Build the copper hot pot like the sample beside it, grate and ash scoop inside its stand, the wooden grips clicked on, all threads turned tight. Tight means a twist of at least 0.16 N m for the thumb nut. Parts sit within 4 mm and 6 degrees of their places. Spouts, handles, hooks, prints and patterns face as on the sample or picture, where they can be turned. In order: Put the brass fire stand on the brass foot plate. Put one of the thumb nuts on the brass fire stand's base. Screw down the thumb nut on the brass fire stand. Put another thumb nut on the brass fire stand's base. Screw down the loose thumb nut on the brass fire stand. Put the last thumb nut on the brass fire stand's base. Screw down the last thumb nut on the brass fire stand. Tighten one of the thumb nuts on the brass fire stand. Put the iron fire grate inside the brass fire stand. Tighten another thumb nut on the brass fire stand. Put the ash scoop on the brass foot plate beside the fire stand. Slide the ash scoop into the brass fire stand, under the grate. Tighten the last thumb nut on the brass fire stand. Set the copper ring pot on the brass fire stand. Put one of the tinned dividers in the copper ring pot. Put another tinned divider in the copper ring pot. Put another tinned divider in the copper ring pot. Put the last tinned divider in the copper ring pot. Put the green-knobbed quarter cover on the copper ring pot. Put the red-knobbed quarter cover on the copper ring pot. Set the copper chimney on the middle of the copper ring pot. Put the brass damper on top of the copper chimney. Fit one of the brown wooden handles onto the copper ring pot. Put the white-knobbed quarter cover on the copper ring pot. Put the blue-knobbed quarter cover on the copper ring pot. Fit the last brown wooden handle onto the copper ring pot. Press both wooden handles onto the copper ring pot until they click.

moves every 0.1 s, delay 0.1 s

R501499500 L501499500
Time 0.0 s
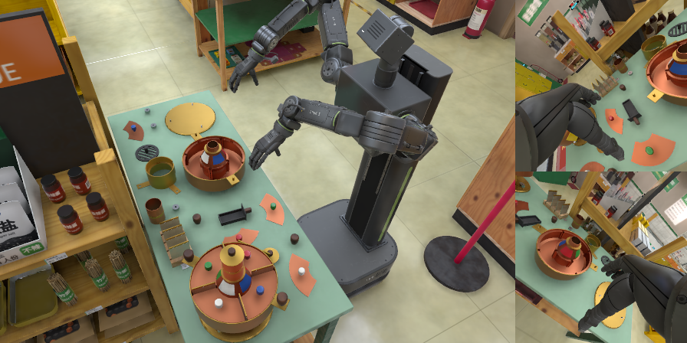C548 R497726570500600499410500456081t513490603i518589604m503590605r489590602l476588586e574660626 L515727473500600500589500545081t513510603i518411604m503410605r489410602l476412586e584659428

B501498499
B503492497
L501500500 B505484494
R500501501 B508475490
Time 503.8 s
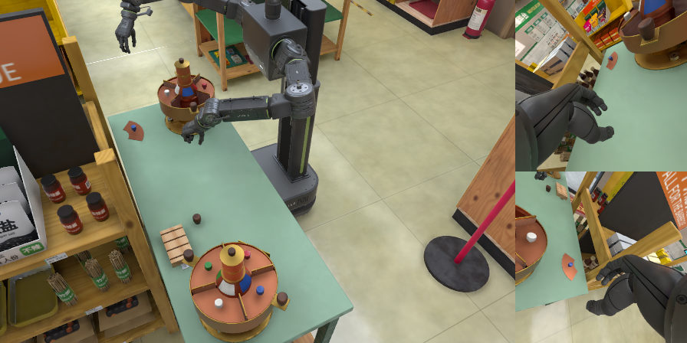C548 R373722626495600504471502404037t513514605i520564606m505564605r491534555l482533550e426690703 L450752520501600499593499464028t512481604i520441605m505441605r492466555l482467550e544694507

R502557402498467519500e493512415
R505546419498473519500e499512427
R505534439498480517500e503511445
R505521461498487512500e503508463
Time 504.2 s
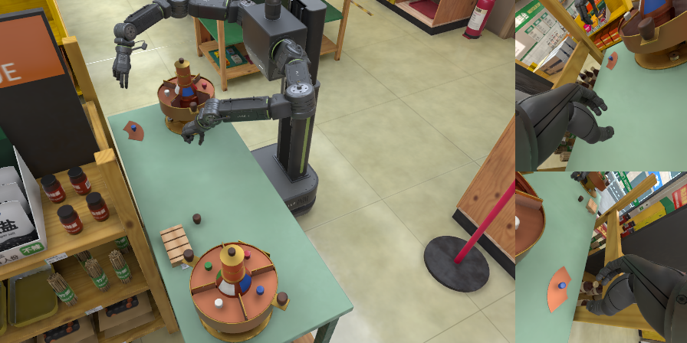C548 R371741592477597498509500400037t513514605i520564606m505564605r491534555l482533550e422693675 L451752520501600499593499464028t512481604i520441605m505441605r492466555l482467550e544694507

R503510480e503504480
Re502503492
hold
hold
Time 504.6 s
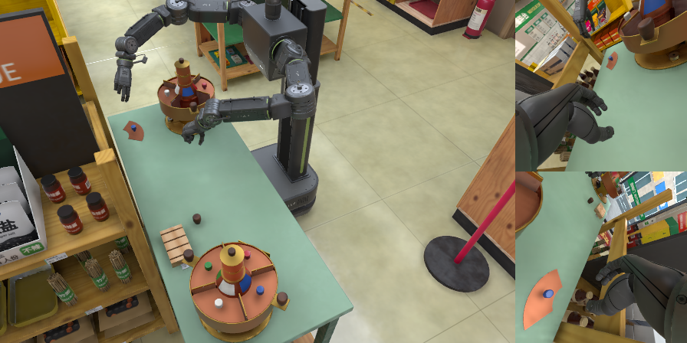C548 R371746582467594493521500402037t513514605i520564606m505564605r491534555l482533550e422695667 L451752520501600499593499464028t512481604i520441605m505441605r492466555l482467550e544694507

hold
R501505501t500504500i500497500m501497500
R501512502500500501500t500507499i500496499m500497499
R501523502t500503500i500497500m500498500
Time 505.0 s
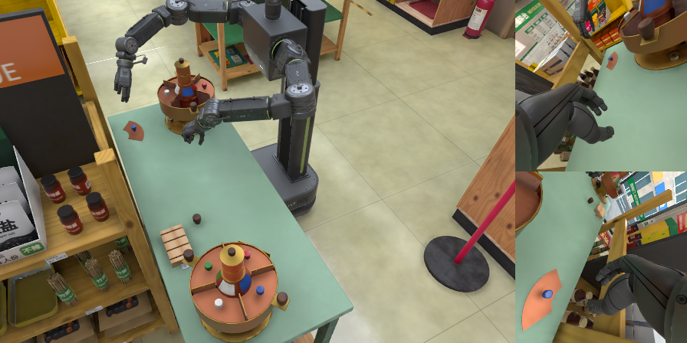C548 R372747582467594493521500402033t513516605i520562606m505562605r491534555l482533550e422695667 L451752520500600499593499464028t512481604i520441605m505441605r492466555l482467550e544694507

R500533502i500499500
R501545502
R501553501
R501556502e502533490
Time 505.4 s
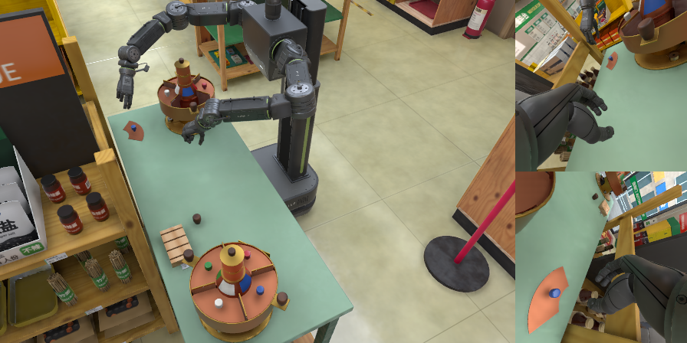C548 R371758582466594493521500402030t513518605i520560605m505561605r491534555l482533550e422700666 L451752520500600499593499464028t512481604i520441605m505441605r492466555l482467550e544694507

R501553501
R501546502
R501538501
R501528502
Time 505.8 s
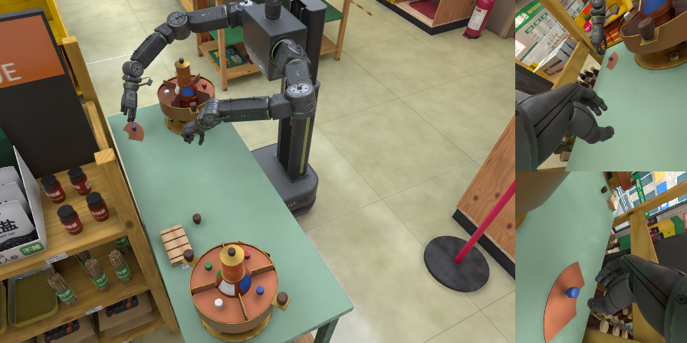C548 R371775582466594493521500402030t513518605i520560605m505561605r491534555l482533550e423711663 L451752520501600499593499464028t512481604i520441605m505441605r492466555l482467550e544694507

R501520502
R501511502
hold
hold
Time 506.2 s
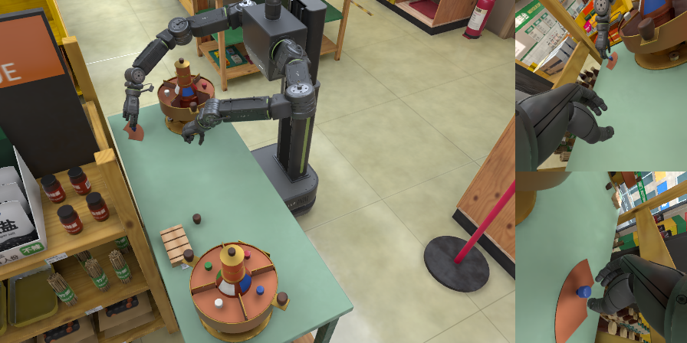C548 R371782582466594493521500402030t513518605i520560605m505561605r491534555l482533550e424716662 L451752520501600499593499464028t512481604i520441605m505441605r492466555l482467550e544694507

R501499501
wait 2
R501503501
R501507501
R501513501
R501516502499501500500
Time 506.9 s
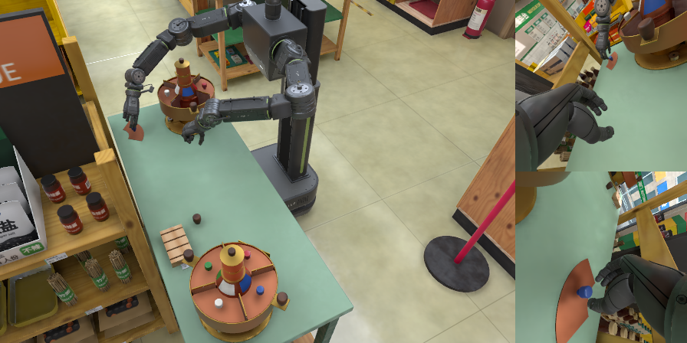C548 R371783582466594493521500402030t513518605i520560605m505561605r491534555l482533550e424717661 L451752520501600499593499464028t512481604i520441605m505441605r492466555l482467550e544694507

R501515502
R501512502
R501507501
hold
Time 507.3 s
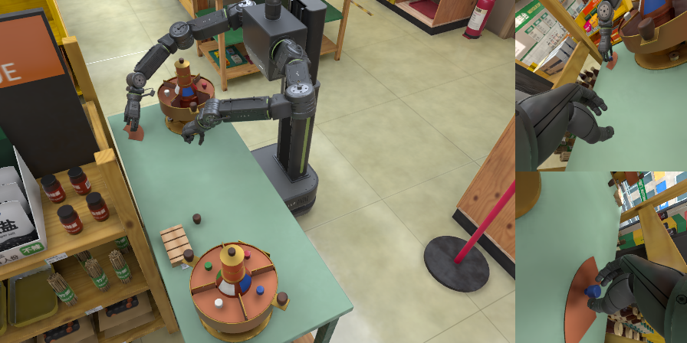C548 R371788582466594493520500402030t513518605i520560605m505561605r491534555l482533550e425721660 L451752520501600499593499464028t512481604i520441605m505441605r492466555l482467550e544694507

hold
hold
hold
Rt500506500i500495500m500495500
hold
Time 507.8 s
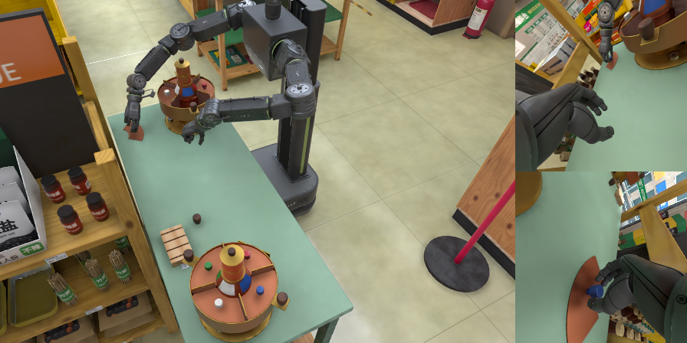C548 R371789582466594493520500402030t513518605i520560605m505561605r491534555l482533550e425722659 L451752520501600499593499464028t512481604i520441605m505441605r492466555l482467550e544694507

Rt500506500i500495500m500495500
Rt500500499i500495500m500495500
Ri500495500m500495500
Rt500499500i500499500m500495500
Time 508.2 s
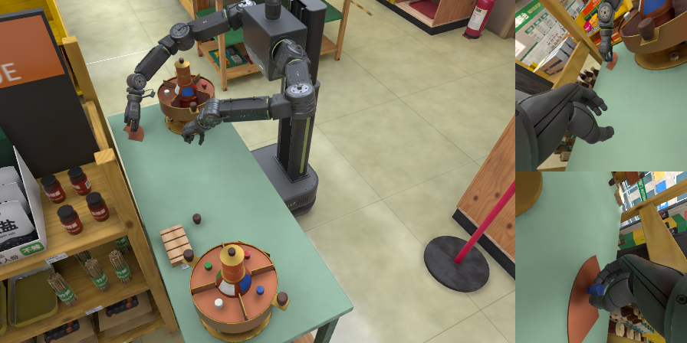C548 R371789582466594493520500402019t513523605i520554606m505554605r491534555l482533550e425722659 L451752520501600499593499464028t512481604i520441605m505441605r492466555l482467550e544694507

Ri500501500m500495500
Rt499500500m500495500
Rt500505499i500497499m500499499
Rt500508498i500495499m500499498r500500498l501500498
